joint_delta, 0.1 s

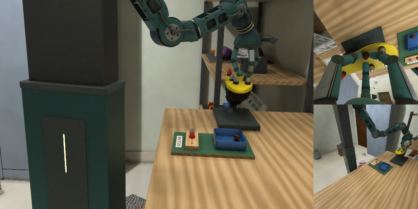R joints 50 29 86 8 -73 169, 428 -397 1017, 4 -4 -100, -77 63 -5, 24, tips 0 -20 153, 18 10 153, -17 10 152. Torso joints 814. Base. Camera -832 -432 1207, 93 28 -25, 29 -96 1

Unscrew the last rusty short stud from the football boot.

R497493488488521511501t500501500i499500500m500500500 B500500500
